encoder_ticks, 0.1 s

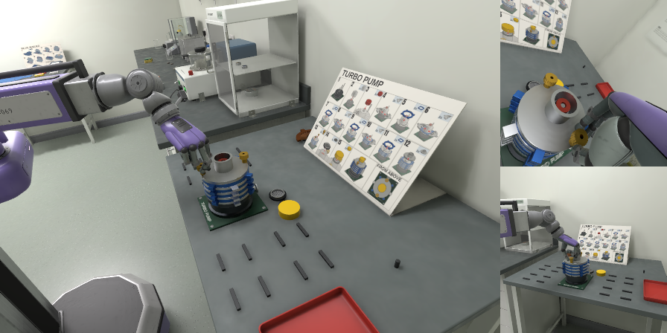R joints 32 92 40 -24 -63 43, 541 -376 155, 0 1 -100, 34 -94 -1, 15, tips 13 33 121, 24 64 123, 7 62 122, -9 31 75, -17 31 66. Torso joints 689. Base. Camera 359 -954 516, 41 73 -54, 83 -55 -11
2416,3094,40,1776,1326,2535,15,13,33,121,24,64,123,7,62,122,-9,31,75,-17,31,66,689,0,0,2048

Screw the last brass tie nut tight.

2368,3092,81,1646,1140,2880,0,20,63,106,21,46,118,5,48,116,-9,30,71,-16,31,62,689,0,0,2048
